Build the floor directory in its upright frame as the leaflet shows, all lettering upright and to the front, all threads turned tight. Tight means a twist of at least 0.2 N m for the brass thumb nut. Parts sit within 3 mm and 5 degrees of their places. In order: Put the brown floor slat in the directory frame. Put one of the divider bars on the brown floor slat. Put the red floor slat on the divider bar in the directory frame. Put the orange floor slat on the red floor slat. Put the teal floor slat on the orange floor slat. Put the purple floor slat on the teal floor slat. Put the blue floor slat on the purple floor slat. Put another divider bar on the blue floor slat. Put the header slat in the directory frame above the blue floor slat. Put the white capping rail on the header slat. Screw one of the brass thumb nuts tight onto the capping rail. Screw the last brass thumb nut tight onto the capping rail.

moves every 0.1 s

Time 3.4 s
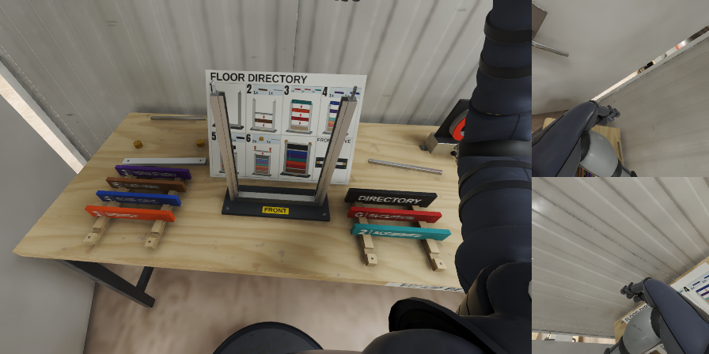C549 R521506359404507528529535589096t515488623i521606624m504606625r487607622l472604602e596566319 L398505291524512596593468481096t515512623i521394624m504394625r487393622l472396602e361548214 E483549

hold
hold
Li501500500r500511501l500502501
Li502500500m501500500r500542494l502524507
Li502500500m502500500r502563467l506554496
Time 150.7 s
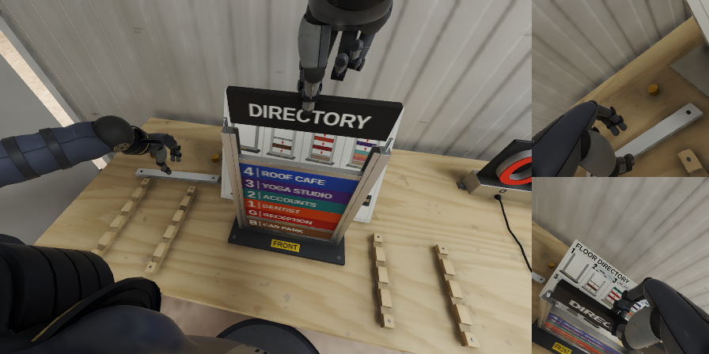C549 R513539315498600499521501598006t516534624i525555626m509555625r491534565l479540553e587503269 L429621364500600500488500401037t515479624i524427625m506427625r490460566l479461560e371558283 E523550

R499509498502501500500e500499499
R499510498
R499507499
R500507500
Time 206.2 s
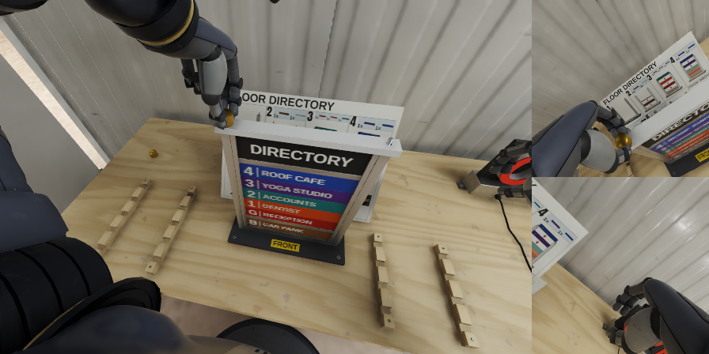C549 R607578313519591536517461590024t515527624i524566625m507567625r490540567l479539559e634547203 L484547319500600500480500402017t515466624i524435625m506433625r490460563l479461557e403517315 E523550

Lt504467484i497518494m500517494r500500497l501499497
Lm500517493r500500497
L500500501r500500497l500500498
Lr500499497l500500498
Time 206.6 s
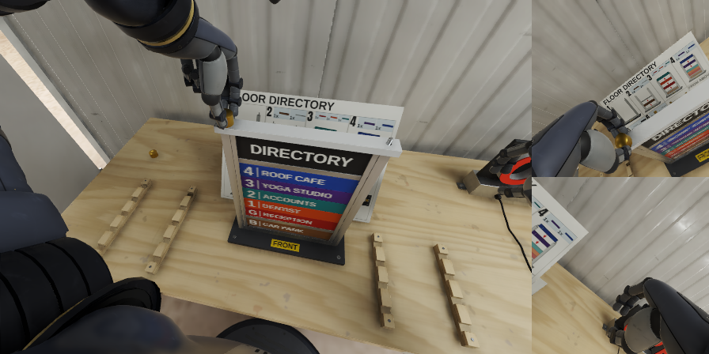C549 R607578313519591536517461590024t515527624i524566625m507567625r490540567l479539559e634547203 L484547319500600500480500402017t515466624i523435625m506433625r490460559l479460554e403517316 E523550

L499501500
hold
Lr500499498l500499499
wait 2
Li498519493r500503504l500500499
hold
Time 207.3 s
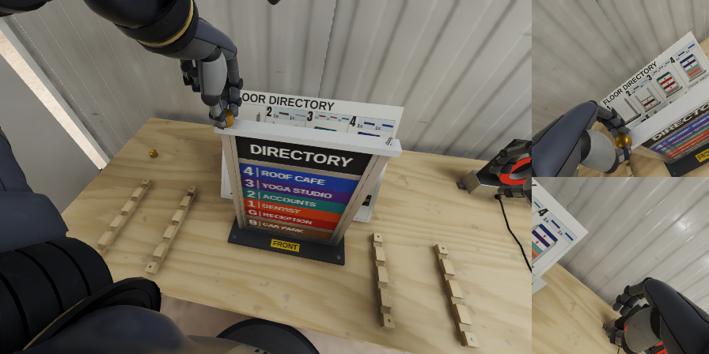C549 R607578313519591536517461590024t515527624i524566625m507567625r490540567l479539559e634547203 L484547319500600500480500402017t515466624i524435625m506433625r490460558l478459552e402517315 E523550

hold
Li496517494r500503503
Lr500503503
Lr500503503
hold
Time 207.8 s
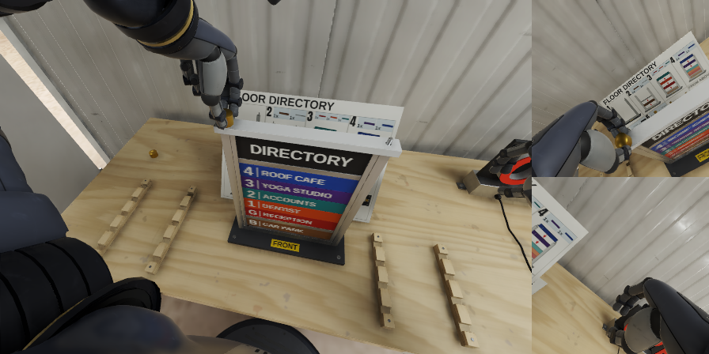C549 R607578313519591536517461590024t515527624i524566625m507567625r490540567l479539559e634547203 L484547319500600500480500402017t516466624i524435625m506433625r491466564l478459551e402517315 E523550

hold
hold
L500501500500508500500
L500501500500516500500e487511495
L499501500500520500500
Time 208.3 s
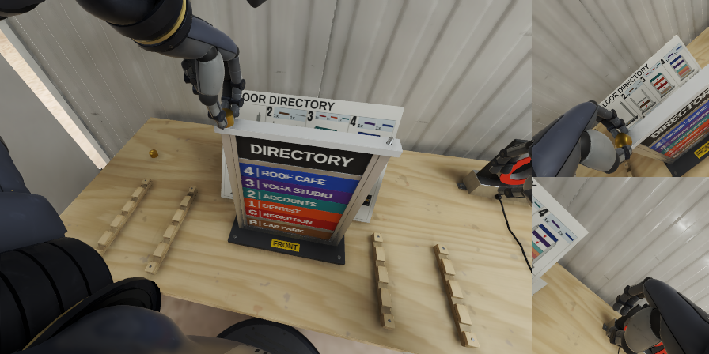C549 R607578313519591536517461590024t515527624i524566625m507567625r490540567l479539559e635547203 L484547319500600500466500406016t518465624i524435625m506434625r491466564l478459551e400519315 E523550

L500500499500520500500
L501501499500521500500
L501501498500521500500
L501500498500521499500
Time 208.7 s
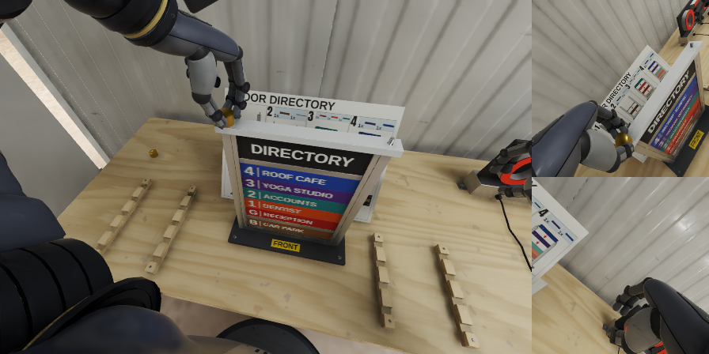C549 R607578313519591536517461590024t515527624i524566625m507567625r490540567l479539559e635547203 L484547319499600501443500418015t522464624i524435625m505434624r491466564l478459551e395526313 E523550

L501500498500521499500r500501501
L501500497500521500500
L501500497500521500500t495470486r500500501
L502500497499521500500t493472486m501514494
